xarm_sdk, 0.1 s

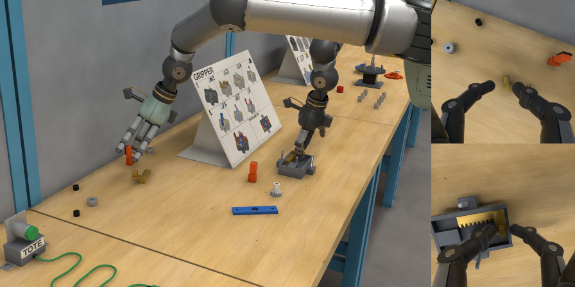R 448 -48 55, 23 -8 -97, 14 -98 11, 18, tips 0 -19 145, 23 102 129, 0 17 146, -23 102 129. L 707 368 109, 33 29 -90, 51 -85 -8, 22, tips 0 21 145, 23 -103 129, 0 -19 147, -23 -103 129. Base. Camera -223 1203 619, 58 -72 -37, -77 -64 4
right.set_servo_cartesian([447.8, -48.0, 54.9, 173.2, -12.4, 9.6])
right.set_gripper_position(122)
right.move_thumb(0.0, -18.9, 145.1)
right.move_index(23.0, 101.9, 129.2)
right.move_middle(0.0, 16.8, 146.5)
right.move_ring(-23.0, 102.2, 129.4)
left.set_servo_cartesian([707.2, 367.7, 108.6, -174.7, -25.5, 28.7])
left.set_gripper_position(151)
left.move_thumb(0.0, 21.3, 144.9)
left.move_index(23.0, -102.6, 129.0)
left.move_middle(0.0, -18.8, 146.8)
left.move_ring(-23.0, -102.6, 129.1)
base.move(0.0, 0.0, 0.0)

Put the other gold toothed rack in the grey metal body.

right.set_servo_cartesian([448.6, -50.1, 69.4, 173.2, -12.4, 9.3])
right.set_gripper_position(123)
right.move_thumb(0.0, -19.3, 145.2)
right.move_index(23.0, 102.2, 128.9)
right.move_middle(0.0, 17.0, 146.4)
right.move_ring(-23.0, 102.7, 129.2)
left.set_servo_cartesian([706.9, 367.6, 108.7, -174.6, -25.5, 28.6])
left.set_gripper_position(150)
left.move_thumb(0.0, 21.1, 144.8)
left.move_index(23.0, -102.3, 130.0)
left.move_middle(0.0, -18.8, 146.0)
left.move_ring(-23.0, -102.5, 129.2)
